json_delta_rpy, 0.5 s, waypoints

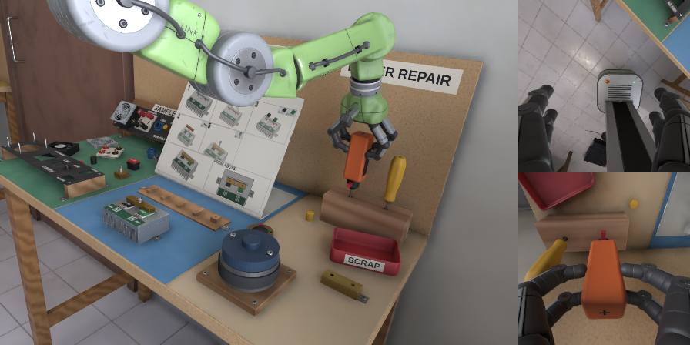R 472 -697 984, 27 -21 -94, 62 78 0, 36, tips 18 -26 130, 18 26 130, -18 26 129, -18 -25 129. L 351 165 1024, 0 0 -100, 0 -100 0, 126, tips 18 74 147, 18 -74 147, -18 -74 147, -18 74 147. Base. Camera -291 -418 1227, 92 -7 -38, -3 -100 9

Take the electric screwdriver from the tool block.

{"right": {"position": {"x": 0.3, "y": 0.7, "z": 64.6}, "rotation": {"roll": -0.1, "pitch": -0.4, "yaw": 0.6}, "grip": 0.17, "thumb": {"thumb_x": 0.0, "thumb_y": 17.2, "thumb_z": -7.9}, "index": {"index_x": 0.0, "index_y": -24.9, "index_z": -13.0}, "middle": {"middle_x": 0.0, "middle_y": -23.9, "middle_z": -12.0}, "ring": {"ring_x": 0.0, "ring_y": 23.1, "ring_z": -11.9}}, "left": {"position": {"x": -0.1, "y": 0.8, "z": -0.2}, "rotation": {"roll": -0.1, "pitch": -0.1, "yaw": 0.0}}, "base": {"forward": 0.3, "left": 0.0, "turn_left": 0.0}}
